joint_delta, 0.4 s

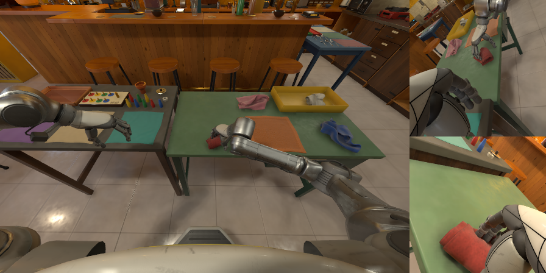R joints 36 39 -56 118 26 -70 42, 579 -76 828, 2 1 -100, 85 53 2, 86, tips 10 0 134, 24 101 136, 7 102 135, -12 102 131. L joints 47 106 -55 138 107 -37 -20, 451 342 1003, 0 1 -100, -50 87 0, 71, tips 12 -8 134, 25 -94 136, 6 -95 135, -12 -95 131. Torso joints 720. Base. Head 0 50. Camera 131 2 1414, 64 0 -77, 0 -100 0

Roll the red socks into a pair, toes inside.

R475501502516465495522499t500500500i500500499m500499500r500500500 L500500500500500500501501t500500500i500500500m500500500r500500500 B500500500
